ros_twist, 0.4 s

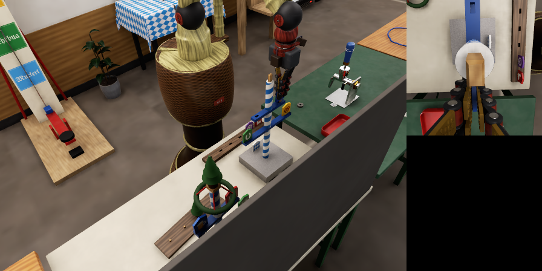R 555 33 343, -1 0 -100, -100 -8 1, 5. Base. Camera 1168 -638 1012, -63 34 -69, 56 82 -10

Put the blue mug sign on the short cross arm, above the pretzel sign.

twist: {linear: {x: -0.003, y: -0.001, z: -0.014}, angular: {x: 0.00, y: 0.00, z: 0.00}}
gripper: {position: 0.000}
cmd_vel: {linear: {x: 0.000, y: 0.000}, angular: {z: 0.000}}
